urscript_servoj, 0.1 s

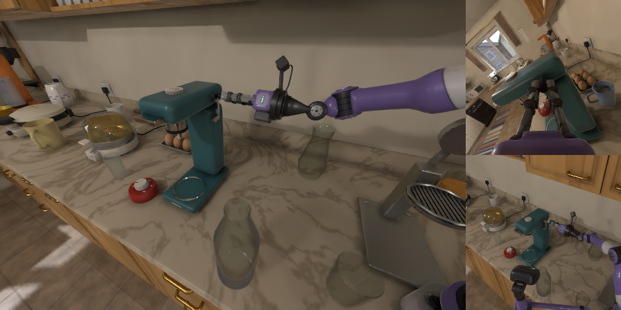R joints -10 30 90 -38 -25 12, 494 241 298, 72 70 0, 61 -62 -50, 11. Camera 83 371 423, 77 -27 -58, -33 -94 0
servoj([-0.1830, 0.5241, 1.5697, -0.6555, -0.4302, 0.2096])
rq_move(219)

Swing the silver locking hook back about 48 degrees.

servoj([-0.1564, 0.5615, 1.5331, -0.6838, -0.4224, 0.1976])
rq_move(231)
